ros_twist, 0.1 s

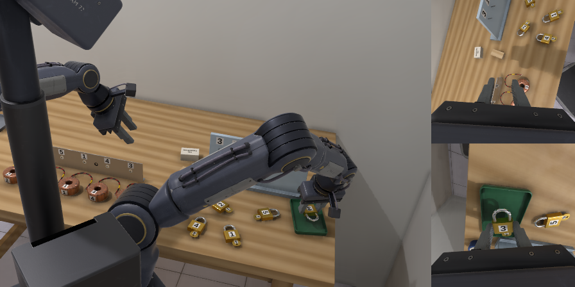R 17 -721 43, 34 -16 -93, 44 90 1, 39. L 357 -343 231, 1 -54 -84, -71 59 -39, 34. Camera -566 123 865, 65 -54 -54, -60 -80 7

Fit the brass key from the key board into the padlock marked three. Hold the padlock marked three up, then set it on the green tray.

right_twist: {linear: {x: 0.000, y: 0.000, z: 0.000}, angular: {x: 0.00, y: 0.00, z: 0.00}}
right_gripper: {position: 0.029}
left_twist: {linear: {x: 0.000, y: 0.000, z: 0.000}, angular: {x: 0.00, y: 0.00, z: 0.00}}
left_gripper: {position: 0.034}
